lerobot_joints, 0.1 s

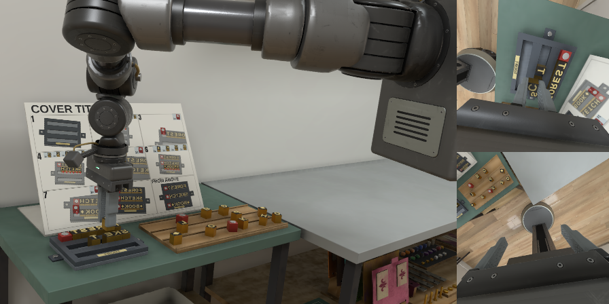R joints 140 3 -89 115 -67 46 -147, 317 9 451, 0 0 -100, 0 -100 0, 110. L joints 95 72 -120 94 -64 0 40, 418 559 73, -1 -1 -100, 95 31 -1, 20. Torso joints 799. Camera -509 710 430, 90 -39 -21, -37 -92 10
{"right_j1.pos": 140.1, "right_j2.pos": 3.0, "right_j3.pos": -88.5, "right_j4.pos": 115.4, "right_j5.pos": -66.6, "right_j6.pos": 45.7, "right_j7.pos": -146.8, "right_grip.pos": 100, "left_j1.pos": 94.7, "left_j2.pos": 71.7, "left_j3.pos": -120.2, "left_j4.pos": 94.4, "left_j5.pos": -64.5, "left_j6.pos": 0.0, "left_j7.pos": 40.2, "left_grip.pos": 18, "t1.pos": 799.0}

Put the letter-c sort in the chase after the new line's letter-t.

{"right_j1.pos": 140.0, "right_j2.pos": 3.0, "right_j3.pos": -88.5, "right_j4.pos": 115.4, "right_j5.pos": -66.6, "right_j6.pos": 45.7, "right_j7.pos": -146.8, "right_grip.pos": 100, "left_j1.pos": 94.3, "left_j2.pos": 72.5, "left_j3.pos": -121.3, "left_j4.pos": 88.3, "left_j5.pos": -63.1, "left_j6.pos": 1.9, "left_j7.pos": 33.9, "left_grip.pos": 0, "t1.pos": 799.3}
